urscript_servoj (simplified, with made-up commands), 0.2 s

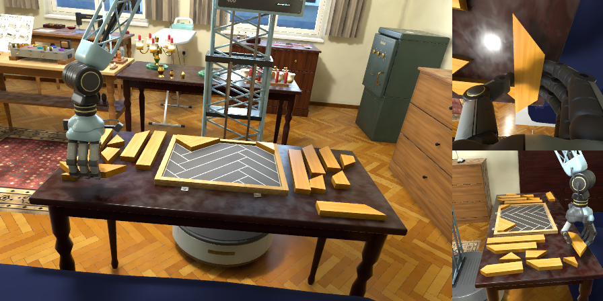R joints 30 84 -5 62 10 32 -45, 742 -438 74, 2 -1 -100, 99 10 1, 46, tips 0 -36 175, 30 34 178, 0 34 178, -30 34 178. Torso joints 829. Camera 1653 -26 612, -90 0 -43, -4 100 8
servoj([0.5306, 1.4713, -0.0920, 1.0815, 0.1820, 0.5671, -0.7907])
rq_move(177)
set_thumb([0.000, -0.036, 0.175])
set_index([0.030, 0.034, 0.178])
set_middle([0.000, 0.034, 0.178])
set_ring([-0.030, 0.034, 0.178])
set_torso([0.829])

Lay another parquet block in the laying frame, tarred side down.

servoj([0.5377, 1.3795, -0.0374, 1.2892, 0.1440, 0.4383, -0.9392])
rq_move(202)
set_thumb([0.000, -0.022, 0.172])
set_index([0.030, 0.027, 0.176])
set_middle([0.000, 0.026, 0.176])
set_ring([-0.030, 0.026, 0.176])
